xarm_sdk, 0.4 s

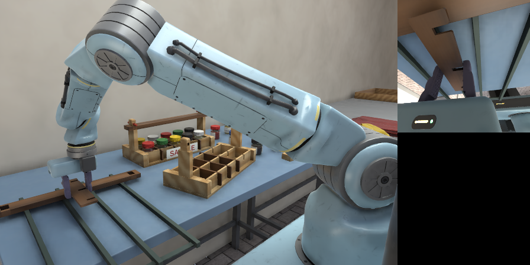R 595 255 57, 1 0 -100, -4 -100 0, 39. Base. Camera -94 486 383, 72 -64 -26, -67 -75 0
arm.set_servo_cartesian([594.6, 254.7, 56.6, -180.0, -0.3, -2.1])
arm.set_gripper_position(461)
base.move(0.0, 0.0, 0.0)

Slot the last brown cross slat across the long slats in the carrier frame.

arm.set_servo_cartesian([593.3, 229.8, 56.6, -180.4, -0.4, 27.1])
arm.set_gripper_position(348)
